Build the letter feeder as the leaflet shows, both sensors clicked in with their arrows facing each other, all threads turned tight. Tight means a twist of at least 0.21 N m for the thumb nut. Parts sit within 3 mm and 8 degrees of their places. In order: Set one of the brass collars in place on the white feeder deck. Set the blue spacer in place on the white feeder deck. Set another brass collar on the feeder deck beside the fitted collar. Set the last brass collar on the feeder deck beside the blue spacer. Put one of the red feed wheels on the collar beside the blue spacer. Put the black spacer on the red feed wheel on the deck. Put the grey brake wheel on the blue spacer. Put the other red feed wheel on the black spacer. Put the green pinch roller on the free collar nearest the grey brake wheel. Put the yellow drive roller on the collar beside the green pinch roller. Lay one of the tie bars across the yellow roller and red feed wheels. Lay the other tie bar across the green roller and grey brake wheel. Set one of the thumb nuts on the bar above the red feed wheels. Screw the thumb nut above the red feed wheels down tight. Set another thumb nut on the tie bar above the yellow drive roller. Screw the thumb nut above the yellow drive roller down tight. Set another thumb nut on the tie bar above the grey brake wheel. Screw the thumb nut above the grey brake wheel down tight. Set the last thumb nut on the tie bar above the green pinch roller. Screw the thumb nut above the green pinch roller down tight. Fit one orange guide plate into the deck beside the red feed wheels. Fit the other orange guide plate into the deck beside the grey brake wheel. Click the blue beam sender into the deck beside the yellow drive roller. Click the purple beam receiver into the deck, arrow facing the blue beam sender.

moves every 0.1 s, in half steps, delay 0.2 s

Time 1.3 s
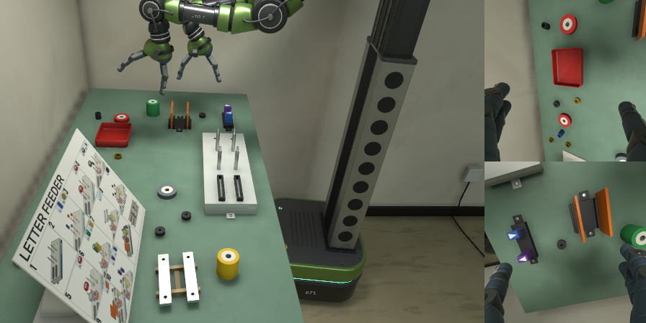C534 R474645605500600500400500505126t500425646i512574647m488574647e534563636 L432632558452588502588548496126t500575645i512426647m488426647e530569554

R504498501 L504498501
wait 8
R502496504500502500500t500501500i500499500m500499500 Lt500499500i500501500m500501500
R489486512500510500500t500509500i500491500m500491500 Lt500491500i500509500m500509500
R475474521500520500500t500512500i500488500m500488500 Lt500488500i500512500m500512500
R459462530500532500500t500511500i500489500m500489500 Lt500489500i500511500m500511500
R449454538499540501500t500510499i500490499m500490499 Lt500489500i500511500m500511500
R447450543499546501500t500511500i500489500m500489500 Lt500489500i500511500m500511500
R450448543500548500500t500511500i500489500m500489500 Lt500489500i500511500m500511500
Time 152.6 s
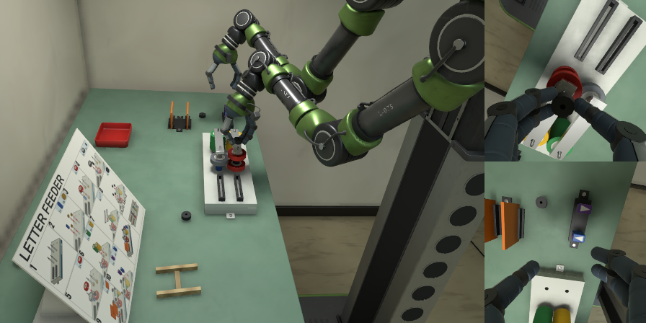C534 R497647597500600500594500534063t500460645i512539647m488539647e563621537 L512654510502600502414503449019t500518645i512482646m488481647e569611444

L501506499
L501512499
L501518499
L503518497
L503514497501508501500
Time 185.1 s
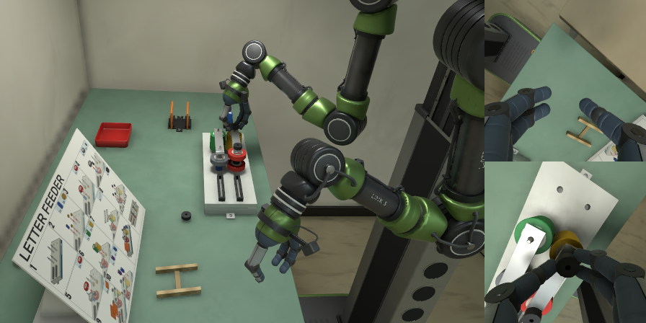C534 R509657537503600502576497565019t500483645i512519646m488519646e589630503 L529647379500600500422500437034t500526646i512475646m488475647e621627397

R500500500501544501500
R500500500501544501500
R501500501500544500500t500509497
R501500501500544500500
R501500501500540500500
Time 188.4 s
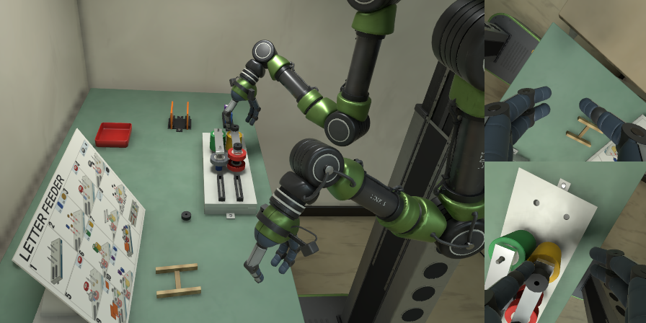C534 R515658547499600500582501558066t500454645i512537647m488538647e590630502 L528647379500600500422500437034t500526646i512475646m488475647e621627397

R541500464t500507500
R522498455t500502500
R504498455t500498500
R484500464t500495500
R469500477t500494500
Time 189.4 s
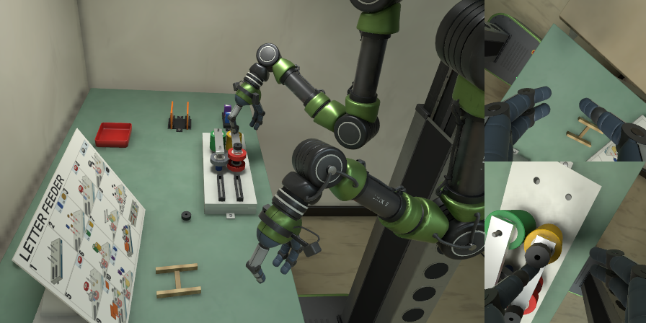C534 R517658539500600500581500559063t500457646i512537647m488538647e595630498 L529647379500600500422500437034t500526646i512475646m488475647e621627397

R516500545t500506500
R535498527t500508500
R547498508t500511500
R549498485t500512499
R544500464t500511499
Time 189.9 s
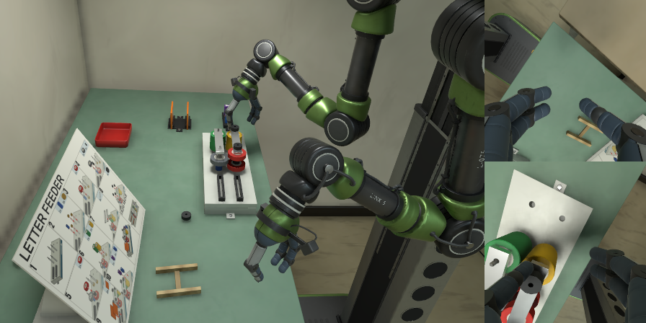C534 R518658549499600500582500557066t500455646i512537647m488538647e591630501 L528647380500600500422500437034t500526646i512475646m488475647e621627397

R526500451t500505499
R506500452
R484500464t500499500
R469500477t500496501
R462500497t500495501
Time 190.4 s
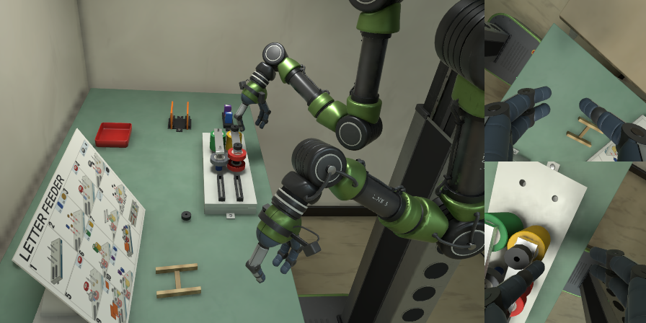C534 R522658540500600500582500558054t500466644i512537647m488538647e597629496 L529647379500600500422500437034t500526646i512475646m488475647e621627397

R460500515t500492501
R463498534t500492501
R473500551
R495500553
R516500545t500506500
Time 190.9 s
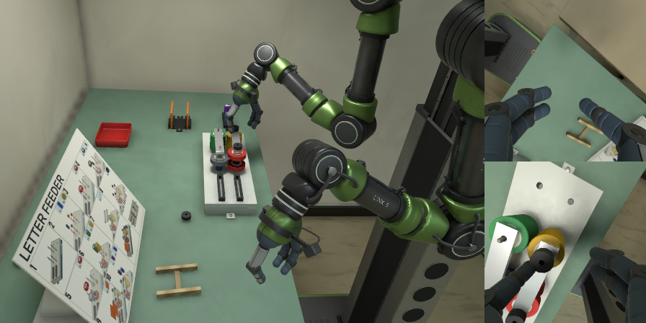C534 R515658542500600500581500559067t500453646i512537647m488538647e591630501 L529647378500600500422500437034t500526646i512475646m488475647e621627397

R535500527t500508500
R547498508t500510500
R549498485t500512500
R545500465t500510499
R528500452t500505499
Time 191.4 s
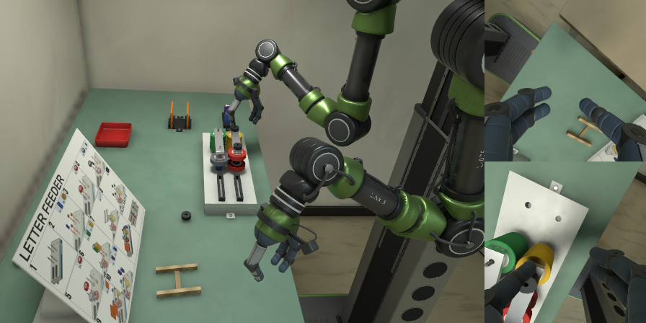C534 R520658549500600500583500556059t500462646i512537647m488538647e592630500 L528647380500600499422500437034t500526646i512475646m488475647e621627397

R506500452t500500499
R484500464t500498500
R469500477t500495501
R462500497t500495501
R460500515t500493501
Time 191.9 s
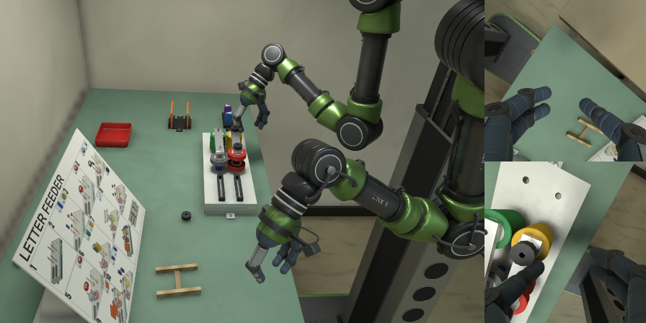C534 R522658540501600500582499558054t500467645i512537647m488538647e597629496 L529647379500600500422500437034t500526646i512475646m488475647e621627397

R465500530t500493501
R472500542t500496500
R486500536t500502500
Rt500505500
Rt500507500
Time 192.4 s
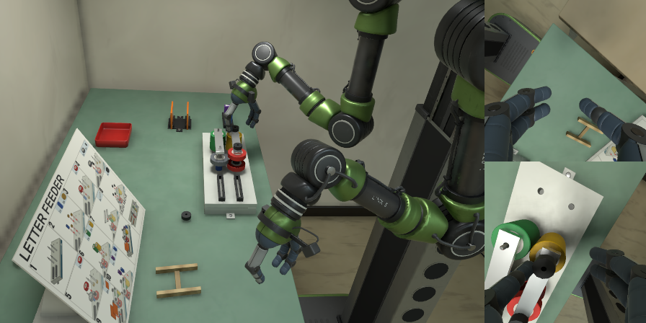C534 R514658543500600500581500559067t500454646i512537647m488538647e591630501 L528647379500600500422500437034t500526646i512475646m488475647e621627397

Rt500508500
Rt500509499
Rt500510499
R507500504t500511499
R513500512t500511499
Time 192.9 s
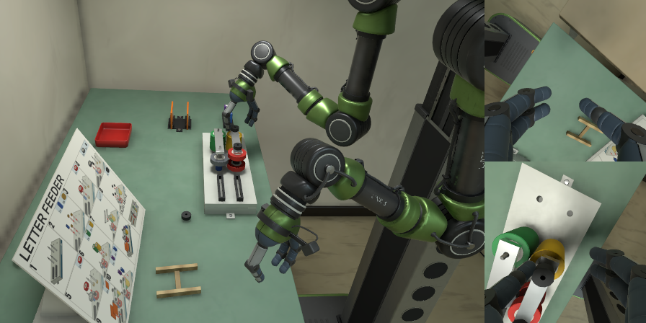C534 R514658544500600500582500558065t500456646i512537647m488538647e590630502 L528647379500600500422500437034t500526646i512475646m488475647e621627397

R522498523t500512499
R535498527
R541494521t500514499
R530474509t500513499
R507456490t500505499
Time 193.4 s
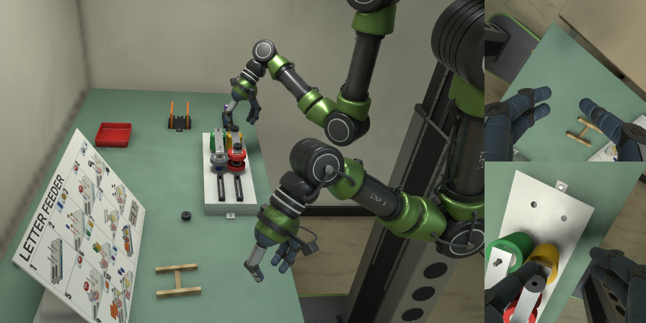C534 R517658548500600500582500557056t500464645i512537647m488538647e590630501 L528647379500600500422500437034t500526646i512475646m488475647e621627397

R481464453t500495501
R467488424t500492501
R477520433
R494538465t500496500
R507532504
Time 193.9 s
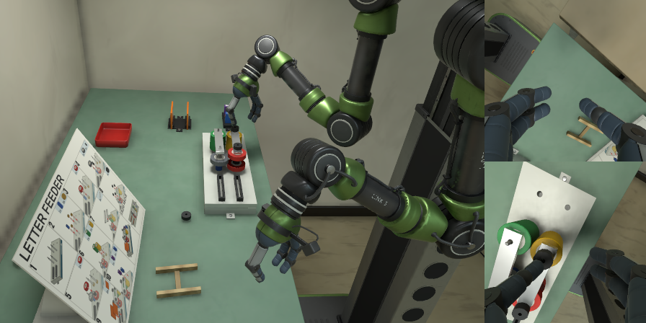C534 R515653540501600500582499558057t500464645i512537647m488538647e591630501 L529647379500600500422500437034t500526646i512475646m488475647e621627397

R510518528
R502506537
R496502540
R502500540t500506500
R514500538t500509500
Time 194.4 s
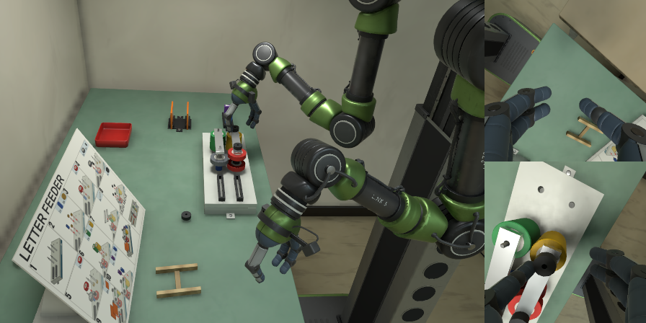C534 R515658541500600500581500558066t500455645i512537647m488538647e593630500 L529647379500600500422500437034t500526646i512475646m488475647e621627397

R531500531t500510500
R539494525t500513500
R529474510t500514500
R509456487t500512499
R481462450t500502500
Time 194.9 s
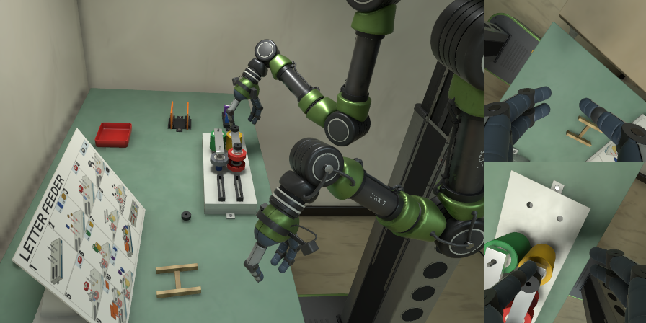C534 R518658549500600500582500557061t500460646i512537647m488538647e590630501 L528647380500600500422500437034t500526646i512475646m488475647e621627397

R468486422t500496500
R477520433t500494500
R494538465
R507534504
R510518528
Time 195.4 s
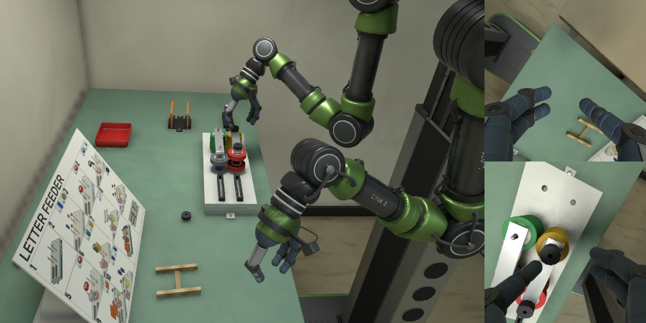C534 R515656538501600500582499558059t500462645i512537647m488538647e594630500 L528647379500600500422500437034t500526646i512475646m488475647e621627397

R502506537
R496500540
R502500540t500506500
R513500539t500509500
R530500533t500511500
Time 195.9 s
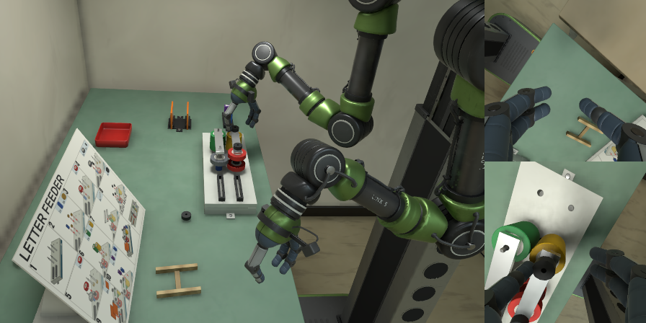C534 R515658543500600500581500558067t500454645i512537647m488538647e592630500 L528647379500600500422500437034t500526646i512475646m488475647e621627397

R539494525t500513500
R529474510t500514500
R508456488
R481462450t500501500
R468486422t500496500
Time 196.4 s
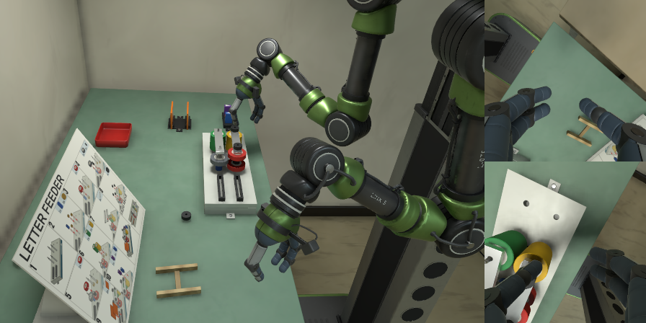C534 R519655548500600500582500557055t500466646i512537647m488538647e590630501 L529647379500600500422500437034t500526646i512475646m488475647e621627397

R477520433t500495500
R494538465
R507534504t500498500
R508518527
R502506537
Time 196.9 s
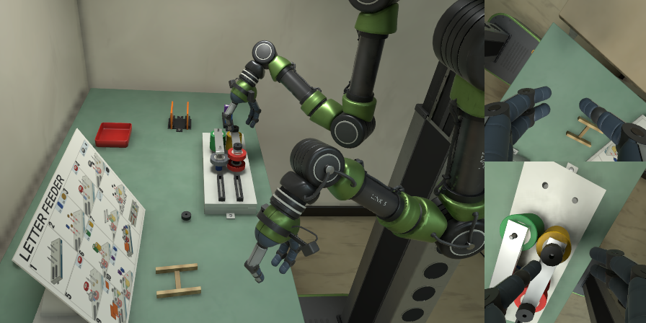C534 R515657538501600500582499558059t500462646i512537647m488538647e594630499 L528647379500600500422500437034t500526646i512475646m488475647e621627397

R496500537
R496500529t500506500
Rt500508500
Rt500510500
Rt500510499
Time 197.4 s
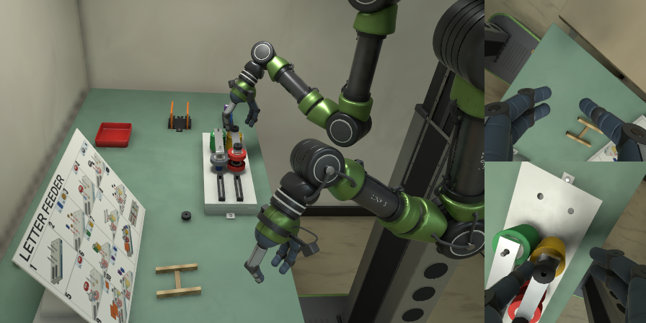C534 R514658544500600500581500558066t500455646i512537647m488538647e591630501 L528647379500600500422500437034t500526646i512475646m488475647e621627397

Rt500511499
Rt500512499
R504498498t500502500i500494500m500494500
R497496494t500499500i500488500m500488500
R490494488500496500500i500488500m500488500
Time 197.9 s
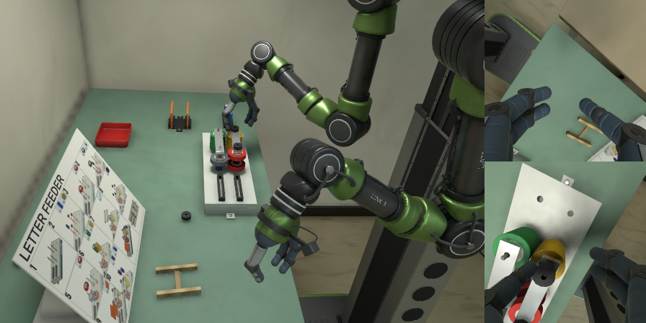C534 R514658544500600500582500558064t500457646i512537647m488538647e590630501 L528647379500600500422500437034t500526646i512475646m488475647e621627397

R487494485500484500500t500504500i500501500m500501500
R485496484500474500500t500511499i500499499m500499499
R487498485500466500500t500516498i500496498m500496498
R489498485500464500500t500503500i500495500m500494500
R494498483499464501500t500504501
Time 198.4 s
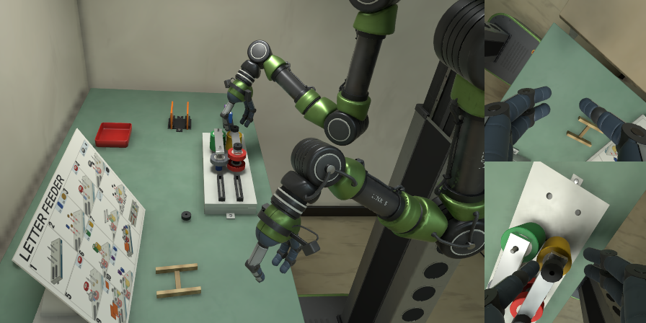C534 R511657541500600500574500567046t500465645i512528646m488528646e588630503 L529647379500600500422500437034t500526646i512475646m488475647e621627397

R496498483499464501500t500501501i500500501m500500501
R498500482499464501500t500508499i500497499m500497499
R499502483500466500500t500504500i500499500m500499500
R499504489t500505500
Rt500502500i500498500m500498500
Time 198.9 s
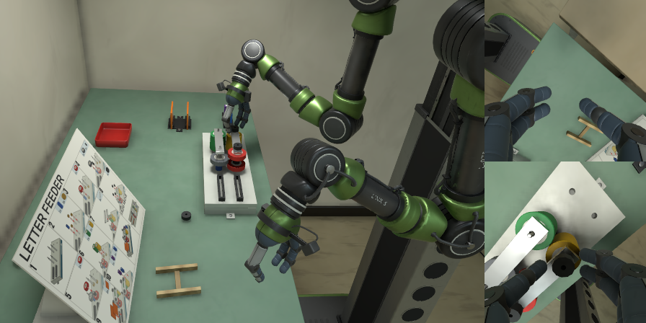C534 R510658538500600500553500585035t500472645i512524646m488524646e586630505 L529647379500600500422500437034t500526646i512475646m488475647e621627397

Rt500501500i500500501m500501500
Rt500501500m500501500
Ri500501500
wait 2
Rt500504500i500495500m500495500
hold
Rt500504500m500495500
Rt500504500i500495500m500495500
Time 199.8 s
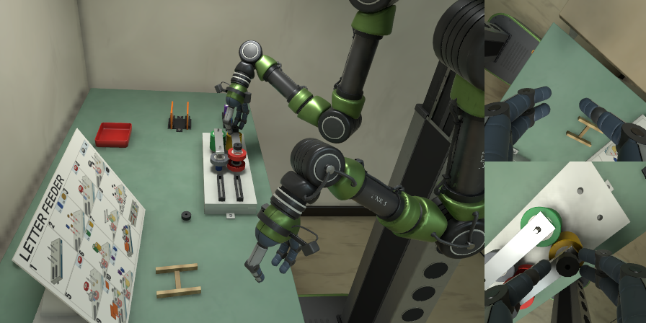C534 R510658537500600500550500587032t500475645i512524646m488524647e585630506 L528647379500600500422500437034t500526646i512475646m488475647e621627397

Rt500504500i500495500m500499500
Rt500504500i500499500
Rt500504501i500501500m500501500
Rt500508497i500492497m500492497
Rt500519491i500481493m500482493
Rt500529483i500472488m500473488
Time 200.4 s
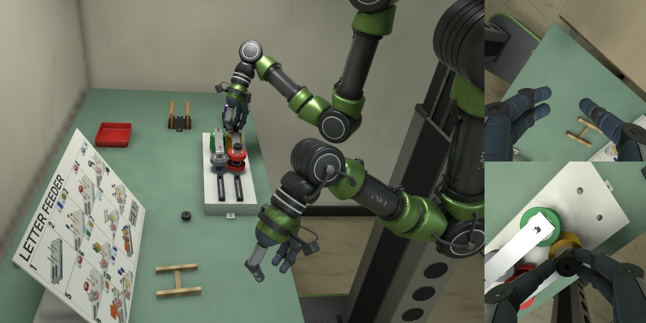C534 R510658537500600500550500587021t500482646i512520647m488520647e585630506 L528647379500600500422500437034t500526646i512475646m488475647e621627397

R503498500500508500500t500529483i500473487
R503498500500534500500i500473488m500474489
R503498500500560500500i500474488
R503498500500578500500
R503498500500586500500
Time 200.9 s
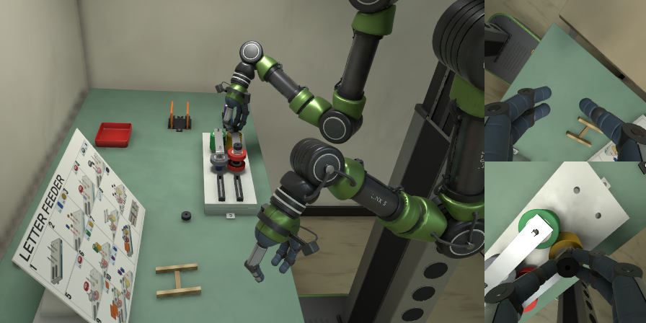C534 R509658537500600500559500581017t500484644i512517646m488518646e586630505 L528647379500600500422500437034t500526646i512475646m488475647e621627397

R503498500499588501500
R503498500500588503500
R503498500501588501500
R503498500501588501500
R503498500501588501500
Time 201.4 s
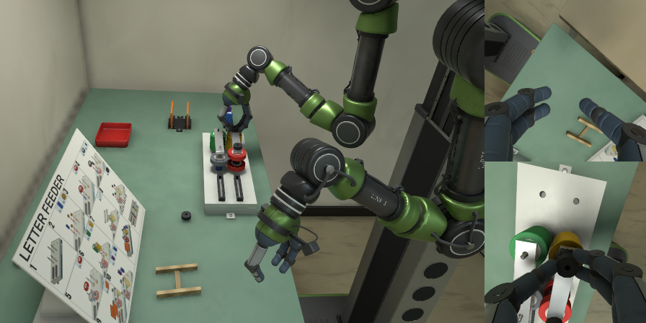C534 R509658538501600500597499524017t500483644i512517646m488517646e596630499 L528647379500600500422500437034t500526646i512475646m488475647e621627397

R501498499501580501500
R501496499500554503500
hold
hold
hold
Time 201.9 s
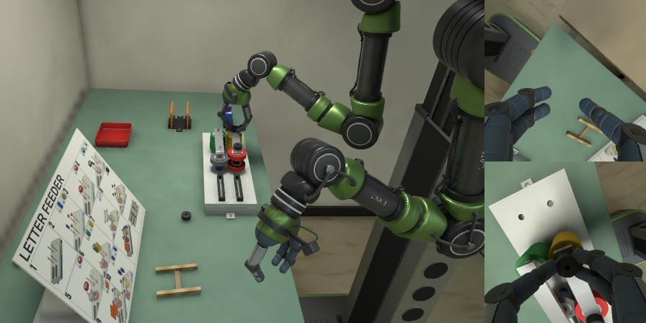C534 R509658538500600499597500476017t500483644i512517646m488517646e600629498 L529647379500600500422500437034t500526646i512475646m488475647e621627397

hold
Rt500519491i500483493m500483493
Rt500505498i500496499m500496499
Rt500499500i500501500m500501500
Rt500498500i500502500m500502500
Rt500497500i500503500m500503500
Rt500496500i500505500m500504500
Rt500495501i500505500m500504500
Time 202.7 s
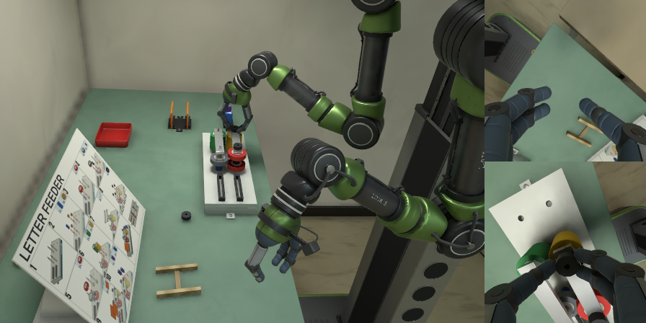C534 R509658538500600500597500475022t500480644i512520647m488520646e600629498 L529647379500600500422500437034t500526646i512475646m488475647e621627397

hold
Rm500502500
hold
Rt500499500
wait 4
R503500500
hold
hold
R501500501
hold
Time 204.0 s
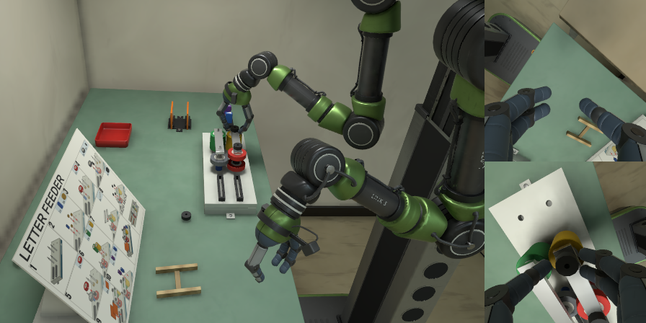C534 R509658538500600500597500475033t500475645i512525647m488524646e601629498 L529647379500600500422500437034t500526646i512475646m488475647e621627397

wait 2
R501500499501464499500
R501500499501428499500
R501500499500400500500
R501498499499392501500
R500498500499390501500
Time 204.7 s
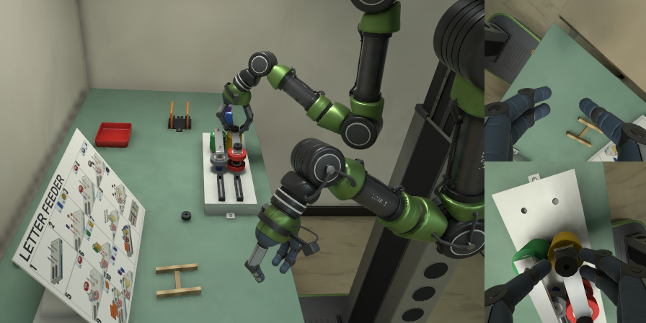C534 R510658538501600500600499500033t500475645i512525647m488524646e599629498 L529647379500600500422500437034t500526646i512475646m488475647e621627397

R500498500499390501500
R500498500499390501500
R503498500497396500500
R503498500499428501500
R503496500499462501500
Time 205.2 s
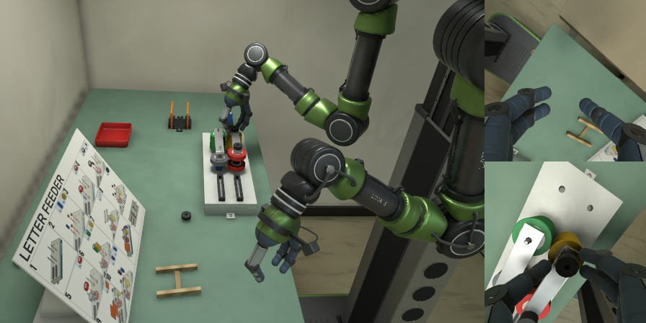C534 R510658537500600500563500578033t500475645i512525647m488524646e588630504 L528647379500600500422500437034t500526646i512475646m488475647e621627397

hold
hold
hold
Rt500504500i500495500m500496500
Rm500495500
Rt500505500i500495500
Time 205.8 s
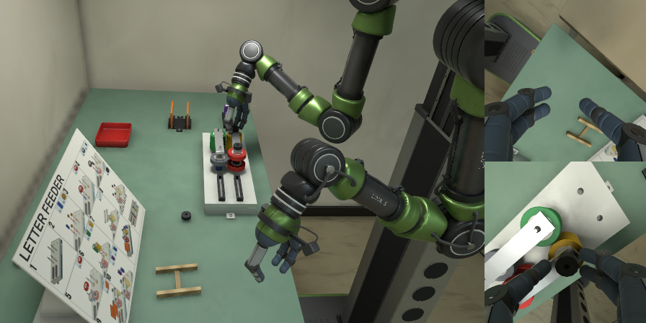C534 R510658537499600500549501587033t500475645i512525647m488524647e585630506 L529647379500600500422500437034t500526646i512475646m488475647e621627397

Rt500505500i500495500m500495500
Rt500504500i500495500m500495500
Rt500499500i500495500m500499500
Rt500506498i500495498m500495498
Rt500518492i500486494m500486494
Rt500529485i500479490m500478490
